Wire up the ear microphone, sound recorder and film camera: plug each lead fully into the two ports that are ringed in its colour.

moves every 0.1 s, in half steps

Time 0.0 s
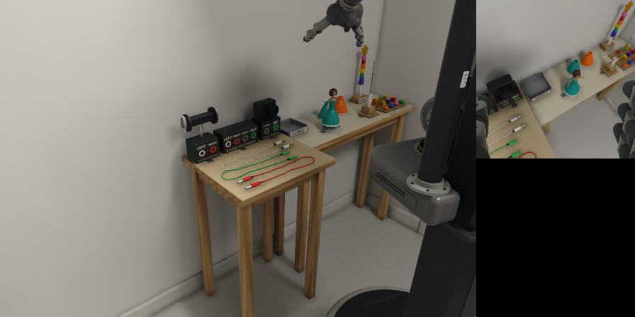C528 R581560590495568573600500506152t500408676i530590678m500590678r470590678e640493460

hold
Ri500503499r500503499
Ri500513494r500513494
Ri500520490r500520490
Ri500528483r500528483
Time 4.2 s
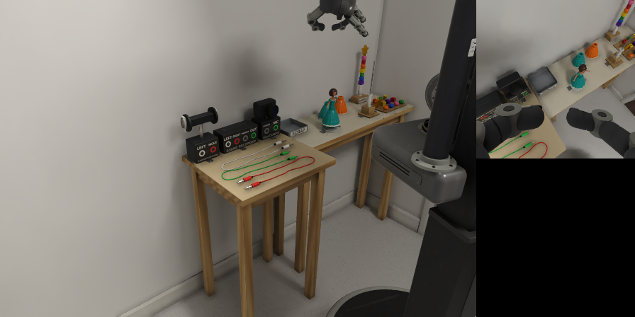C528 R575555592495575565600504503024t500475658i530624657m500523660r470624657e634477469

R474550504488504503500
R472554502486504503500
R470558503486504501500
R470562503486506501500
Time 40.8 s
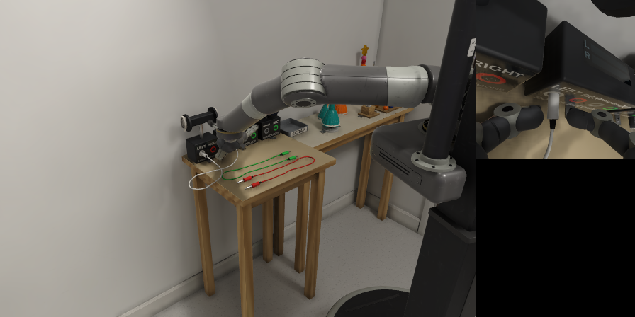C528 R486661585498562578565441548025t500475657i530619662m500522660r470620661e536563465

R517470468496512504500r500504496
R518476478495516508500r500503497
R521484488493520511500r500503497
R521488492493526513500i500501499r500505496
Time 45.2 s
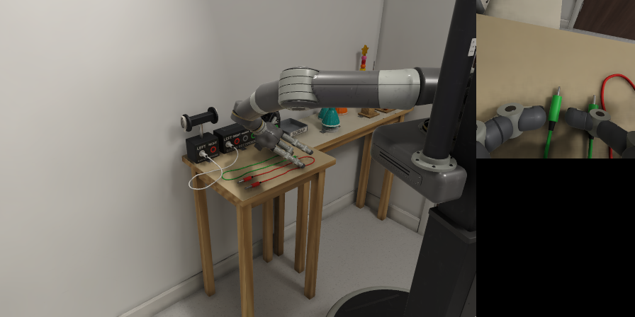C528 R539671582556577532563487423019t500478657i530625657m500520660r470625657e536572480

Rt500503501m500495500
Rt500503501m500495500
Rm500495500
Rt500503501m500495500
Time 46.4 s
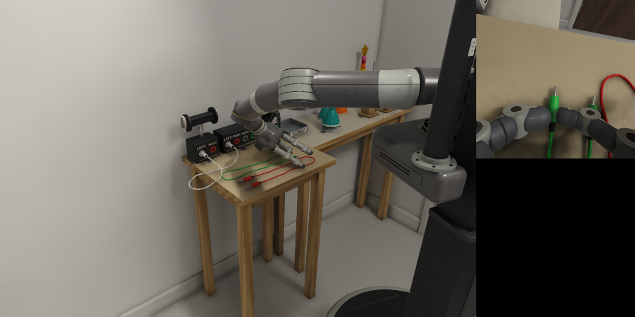C528 R539671582556577532562486423005t500483657i530617663m500510660r470619662e536572480

R500474500i500492506r500492506
R500468500t500505498i500492505m500491495r500492505
R500468500t500503499i500492505m500494497r500492505
R502472500i500492505r500492505
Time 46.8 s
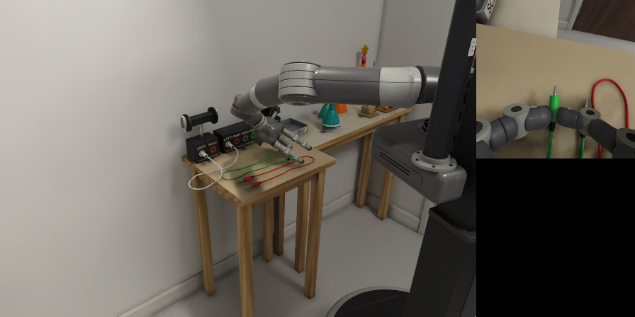C528 R539665582556577532562486423004t500483658i530607670m500510660r470609669e536568479

R502484500i500492504r500492505
Ri500495503r500492504
hold
Ri500497501r500496502
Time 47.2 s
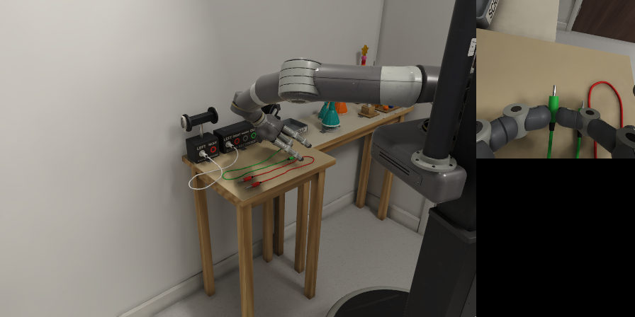C528 R539663582556577532562486423004t500482658i530600674m500510660r470599674e536567479

R500498502t500505497i500499500m500493496r500501500
R501490506498494500500t500508496i500501499m500488493r500502499
R503484510494486503500t500511494i500501499m500483490r500500499
R505484514490478503500i500498501r500498501
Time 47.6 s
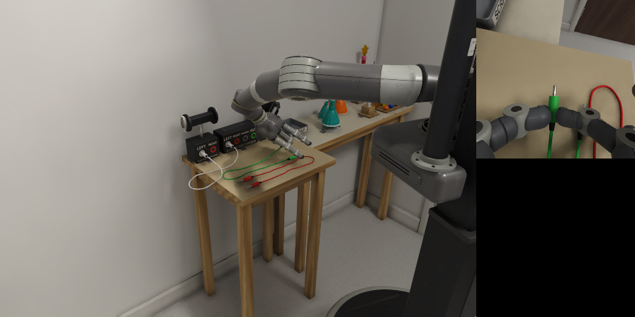C528 R539661583554578533566485427004t500483658i530600674m500510660r470599674e536564479

R508486517488474503500t500513492i500497502m500480487r500497502
R508490521486470503500t500516490i500497502m500477484r500497502
R506492524486468503500t500518488i500497501m500474480r500497501
R506494524488468503500t500520487m500471478
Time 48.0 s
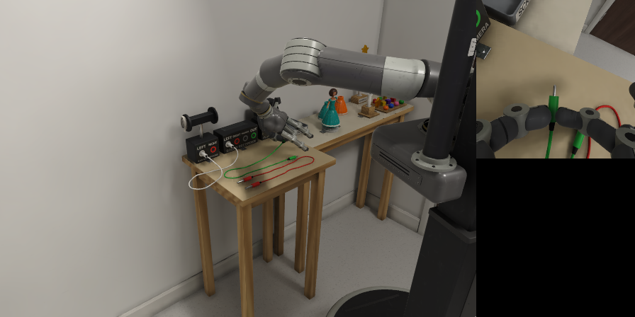C528 R540659588545582536581480445004t500483659i530596676m500510660r470596676e538554482

R506494524488468503500t500522485m500468475r500499500
R506496524488466503500t500523483m500467473
R506496526490466505500
R508496525492466505500
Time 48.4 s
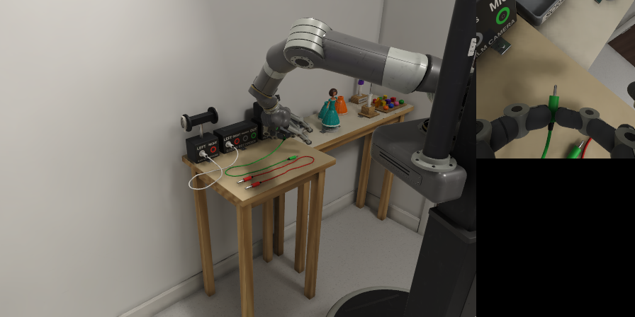C528 R541658593533586539593478470004t500483659i530595676m500509660r470595676e542544488

R506498526492466503500
R506500526492466501500
R506500526494466503500
R506500526494464503500
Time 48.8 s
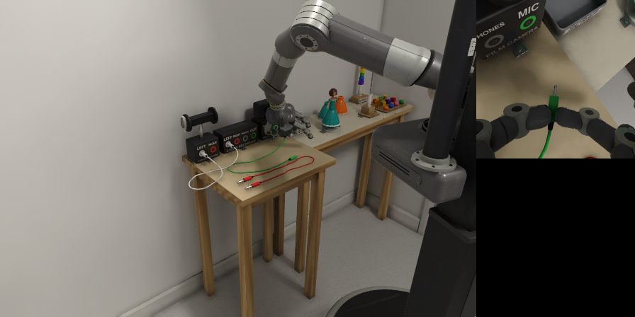C528 R542658599521589541598478497004t500483659i530595676m500509660r470595676e547535496

R506498528496464502500
R507500530496466502500
R506502528496466502500
R505502530498464502500
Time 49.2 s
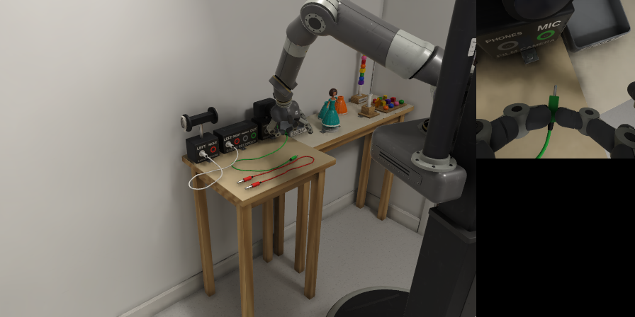C528 R543658606509590543595479524004t500483659i530595676m500509660r470595676e555528507

R505502532500464502500
R505504532500466502500
R503506534502468502500t500523482m500468475
R499506534502470502500
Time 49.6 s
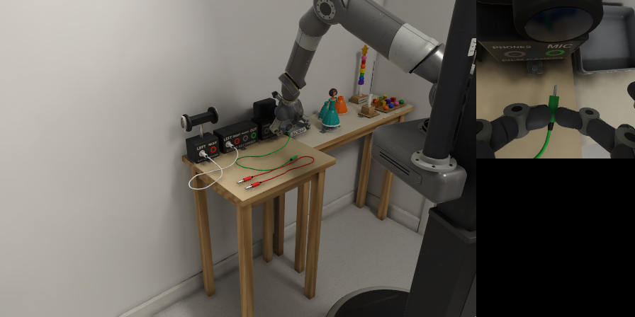C528 R543659613497590544585479548004t500483659i530595676m500509660r470595676e566523520

R499506532502476502500
R495510533502484502500
R493512531500490500500
R495510516t500522483i500499501m500470477r500499501
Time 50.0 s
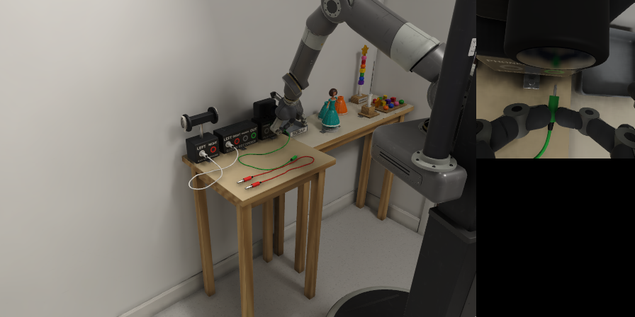C528 R542662620491589544578479559004t500483659i530595676m500509660r470595676e572525529

Rt500519485i500496502m500474481r500495502
Rt500516488i500492503m500478486r500491503
Rt500513490m500483490r500494502
R498500502t500512491i500499500m500485491r500499500
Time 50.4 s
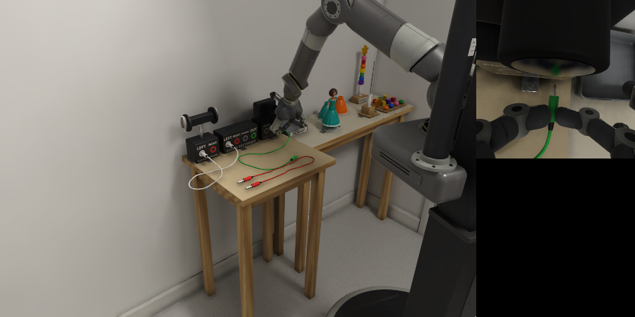C528 R542662621491589544578479560004t500483659i530589678m500510661r470588678e572526530

R496500504500496500500i500503499r500504499
R494500505498492498500i500505498m500484490r500505499
R495500507496492498500
R497500506496492498500
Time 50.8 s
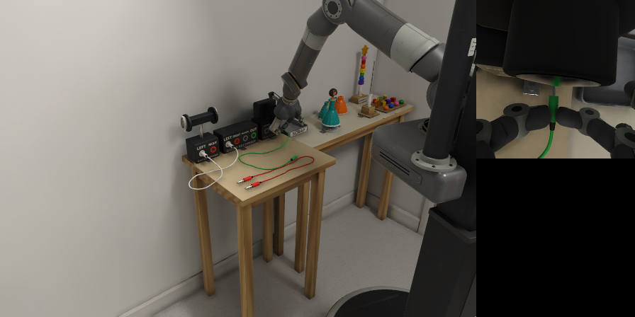C528 R540662622489590542575479563004t500483658i530592677m500510661r470593677e574526532

R495500507i500502499r500501499
R495500508
R495500507
R495498507t500512491i500501500m500482488
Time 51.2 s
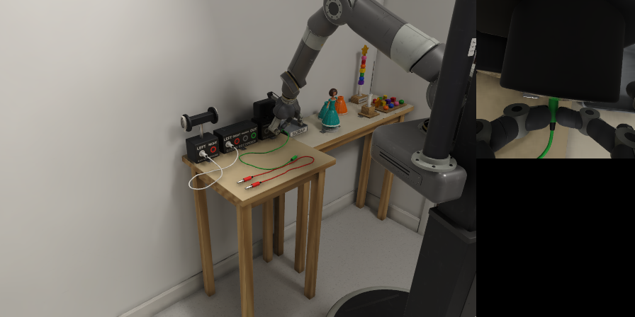C528 R540662623489591541573479565004t500483658i530594676m500510661r470594677e574527533

R493498509t500515490m500478485r500501500
R493500507t500517488m500475482
R492498505t500519487m500472480
R493498507t500521485m500469476
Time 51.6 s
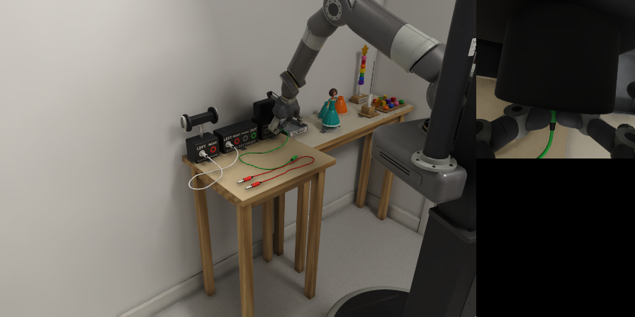C528 R539662624489591541573479565004t500483658i530595676m500510661r470595676e574528533

R491500509t500522483m500467473
R491500509
R491498509
R489498511
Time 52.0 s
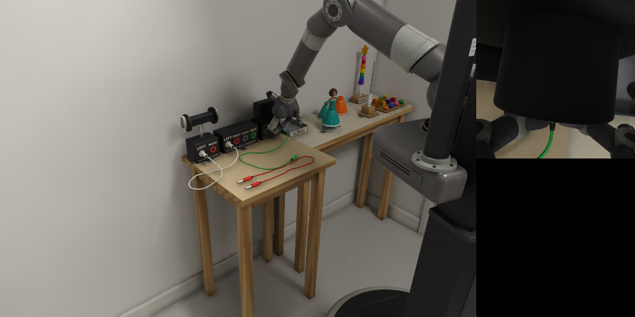C528 R539662624489591541573480565004t500483658i530595676m500510661r470595676e574529534

R487498513
R489498513
R491500509
R491498509
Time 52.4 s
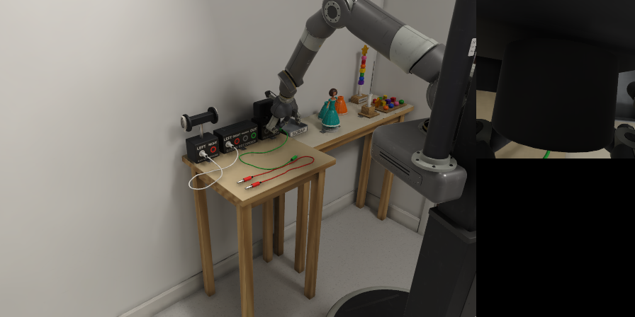C528 R537662626489591541573480565004t500483658i530594676m500510661r470595676e574530534

hold
hold
hold
hold
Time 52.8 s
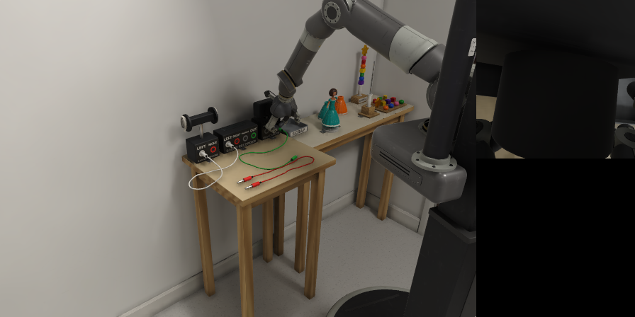C528 R537662627489591541573479565004t500483659i530594676m500510661r470595676e573530534

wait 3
Rt500520487m500471478
Rt500509495m500486492
R498500502502500502500t500499500m500500501
R498502500506500503500t500498500m500502500
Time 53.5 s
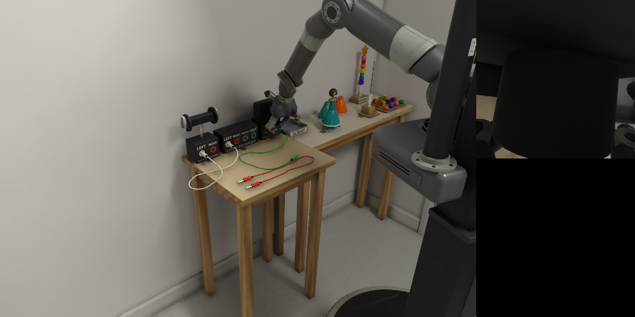C528 R537662627489590541573479565004t500483659i530594676m500510661r470595676e574530534

R500504498514500505500t500497499m500504500
R505508493521500508500t500495500m500505500
R507508489525500510500t500494500i500513494m500508500r500512493
R507508489527500512500t500497499i500520489m500506499r500519490
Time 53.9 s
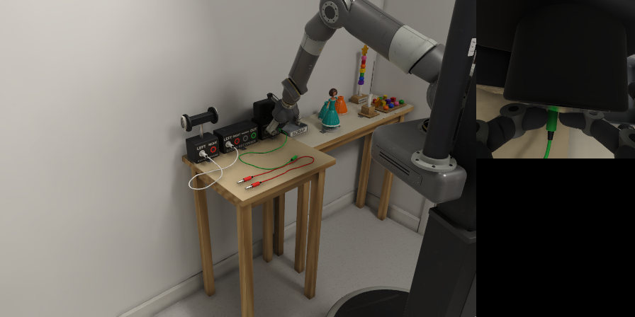C528 R537663626483583554575475562013t500479659i530597675m500515661r470597675e571529531

R507510491527500512500t500500499i500523486r500520488
R507508493523500510500i500517488r500516489e472516482
R504504496512500505500i500511491r500506495
Rt500501500r500506495
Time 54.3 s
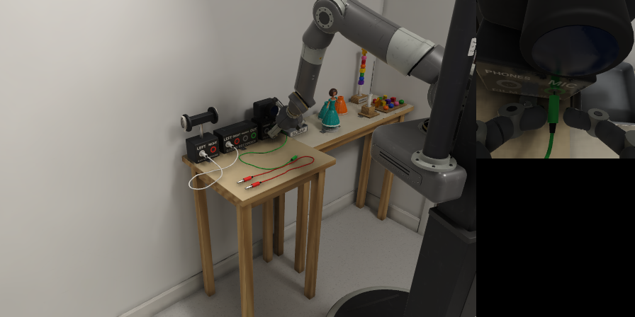C528 R538665625478572566576471558017t500478658i530621660m500519660r470616665e566531527

Ri500503497r500505496
Rt500504500m500496500r500509492
Rt500505500m500495500r500508493
Ri500504496m500495500
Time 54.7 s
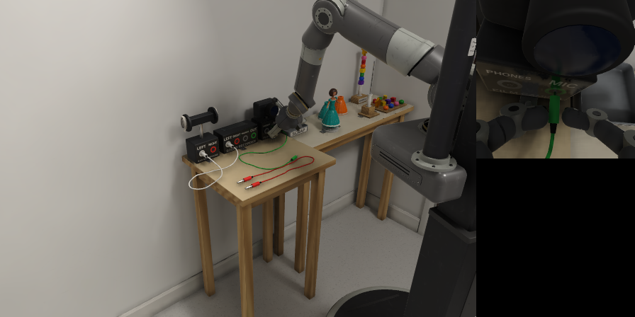C528 R538665625478572566576471557012t500481658i530620661m500516660r470621661e566532527

Rt500499500m500495500
Rt500499500m500499499
Rt500507496i500502498m500487492r500500499
Rt500517490i500499501m500476483r500497503
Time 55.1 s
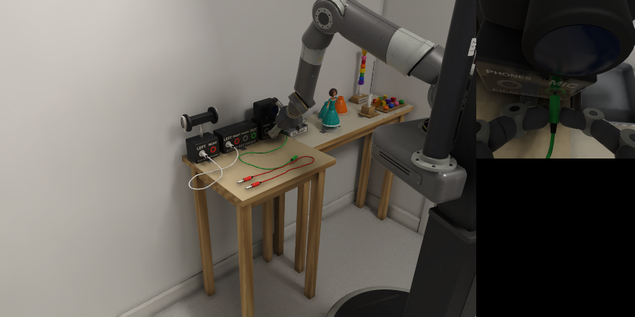C528 R538665625478572566577471557008t500481658i530620661m500513659r470622660e566532527

Rt500522486i500496503m500469476r500493505
Ri500494505m500470478r500493506
R498500502t500520487i500493505m500468477r500492506
R497498506i500492506r500492505
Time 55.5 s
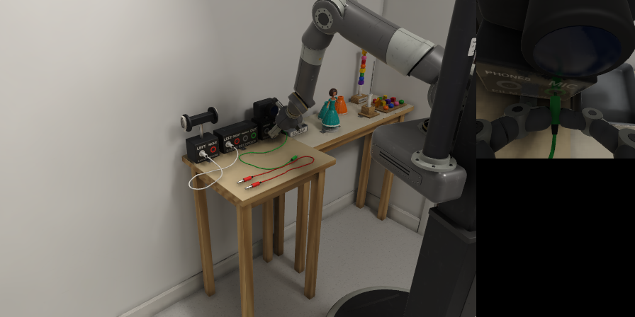C528 R538665625478572566577471557005t500484656i530614666m500512658r470613666e566532527

R493498511r500493505
R489498515i500495503r500494504
R487496517i500499501r500494503
R486496519t500519488r500498501
